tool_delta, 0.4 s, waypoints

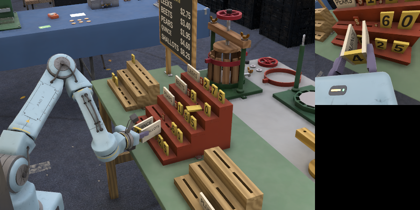R -71 800 1239, 67 19 72, 74 0 -68, 48. Base. Camera 893, -1 48 88, 100 3 0

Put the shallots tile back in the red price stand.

R501516506522500496460 B500500500
